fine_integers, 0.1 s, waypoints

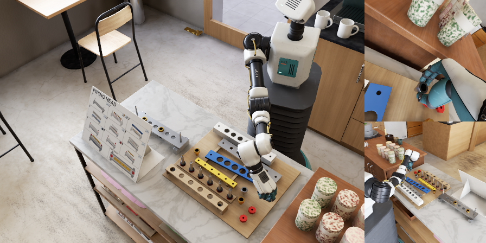R 668 57 886, 0 0 -100, 49 87 0, 22, tips 16 26 124, 24 63 125, 6 63 125, -10 40 62, -21 39 56. Base. Camera 1489 112 2160, -62 -31 -73, -39 92 -6
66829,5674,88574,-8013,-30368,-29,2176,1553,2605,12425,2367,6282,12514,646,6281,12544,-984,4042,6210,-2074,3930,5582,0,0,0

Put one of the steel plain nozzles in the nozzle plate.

66856,5664,89193,-8208,-30302,17,751,1624,3929,12077,2272,5693,12337,616,5494,12256,-981,4043,5815,-2070,3975,5290,-11,10,0
